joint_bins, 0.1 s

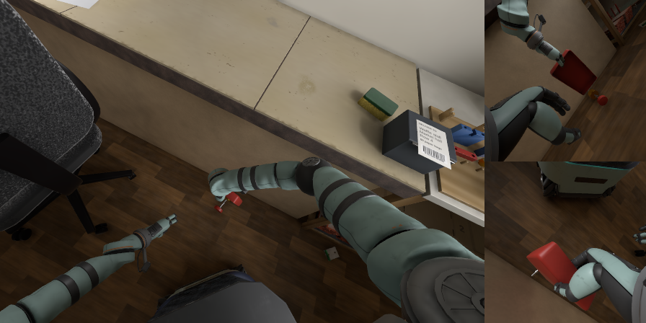R joints 72 33 -89 68 66 -64 -38, 528 -184 308, 43 -57 -70, -41 58 -71, 2, tips 12 28 103, 16 44 104, 4 43 102. L joints 47 32 -69 64 9 7 21, 461 68 269, 13 -23 -97, -48 83 -26, 35, tips 12 -15 104, 18 -63 105, 4 -63 105. Torso joints 23. Base. Head -22 36. Camera 317 -33 1057, 38 -30 -88, -33 -93 18

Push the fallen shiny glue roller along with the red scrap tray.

128 128 128 128 128 128 128 0 128 128 128 128 128 128 128 128 128 128 128 128 128 128 128 128 112 128 128 128 128 128 128 128 128 128 128 128 128 128 128 128
